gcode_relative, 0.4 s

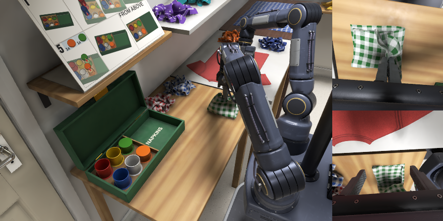R 371 -398 119, 0 44 -90, -100 -1 -1, 90. L 364 -180 99, 0 0 -100, -1 100 0, 2. Base. Camera 93 744 802, 42 -65 -64, -87 -49 -8

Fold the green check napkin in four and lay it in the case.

T1 G91 G1 X0.3 Y0.1 Z0.1
T2 G91 G1 X0.8 Y-15.5 Z-7.4 A0.0 B0.0 C0.0 S2.7
